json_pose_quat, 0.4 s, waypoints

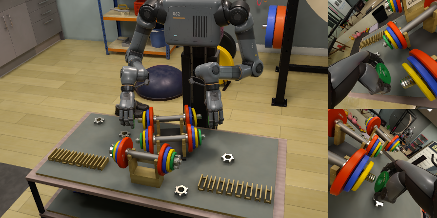R 505 -200 858, 7 4 -100, 98 17 8, 53, tips 17 13 124, 28 92 124, 6 73 123, -15 77 121. L 430 162 869, -16 -5 -99, -90 -41 16, 56, tips 17 -11 124, 28 -91 124, 6 -77 123, -15 -78 121. Base. Camera 1695 380 1727, -80 -28 -53, -29 95 -6
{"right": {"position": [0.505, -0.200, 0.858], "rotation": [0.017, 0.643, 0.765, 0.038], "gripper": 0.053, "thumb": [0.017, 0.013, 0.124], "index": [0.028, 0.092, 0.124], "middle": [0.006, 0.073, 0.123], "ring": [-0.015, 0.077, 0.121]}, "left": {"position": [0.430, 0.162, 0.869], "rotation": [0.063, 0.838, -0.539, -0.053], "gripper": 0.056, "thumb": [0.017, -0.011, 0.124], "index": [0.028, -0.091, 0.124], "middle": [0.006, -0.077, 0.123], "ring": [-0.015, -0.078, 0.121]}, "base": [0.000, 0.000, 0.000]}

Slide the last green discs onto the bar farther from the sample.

{"right": {"position": [0.505, -0.200, 0.860], "rotation": [0.016, 0.643, 0.764, 0.038], "gripper": 0.038, "thumb": [0.020, 0.028, 0.122], "index": [0.026, 0.076, 0.124], "middle": [0.006, 0.074, 0.123]}, "left": {"position": [0.392, 0.137, 0.861], "rotation": [0.077, 0.846, -0.523, -0.066], "gripper": 0.042, "thumb": [0.020, -0.035, 0.120], "index": [0.026, -0.068, 0.123], "middle": [0.006, -0.076, 0.123], "ring": [-0.016, -0.078, 0.121]}}
